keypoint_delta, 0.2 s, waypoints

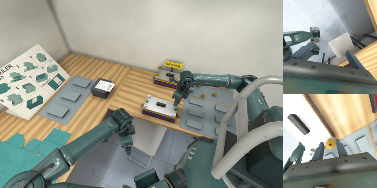R 242 711 520, 0 100 0, 63 0 77, 38. L -60 656 250, 0 100 0, -30 0 95, 110. Base. Camera 1654, 2 77 63, 100 -2 0

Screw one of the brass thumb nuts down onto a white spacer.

R500500500510500511491500488 L500500500 B500500500
